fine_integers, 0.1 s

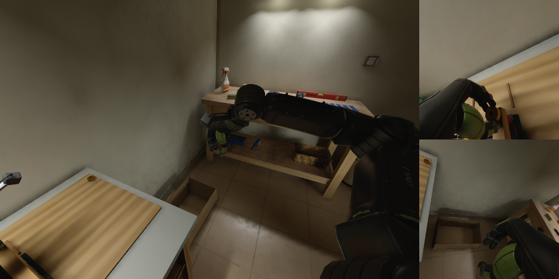R 468 -285 261, -1 0 -100, 100 0 -1, 30, tips 15 24 124, 24 69 125, 6 69 125, -10 40 66, -21 39 59. L 560 345 128, 0 -2 -100, -61 -79 2, 21, tips 15 -28 125, 24 -65 125, 6 -64 125, -10 -43 56, -22 -42 51. Base. Camera 103 -46 586, 73 -42 -54, -50 -87 0
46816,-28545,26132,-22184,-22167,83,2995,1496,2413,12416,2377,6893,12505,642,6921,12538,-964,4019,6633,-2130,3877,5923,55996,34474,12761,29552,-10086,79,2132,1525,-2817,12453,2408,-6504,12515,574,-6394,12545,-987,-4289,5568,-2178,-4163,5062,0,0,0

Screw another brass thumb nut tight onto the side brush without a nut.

46722,-28493,26191,-22195,-22177,74,3006,1549,2458,12406,2375,6899,12503,640,6928,12535,-965,4023,6646,-2112,3874,5920,55868,34246,12754,29564,-10075,9,651,1316,-4260,12049,2313,-5861,12356,574,-5670,12273,-996,-4305,5530,-2141,-4166,5069,2,13,8
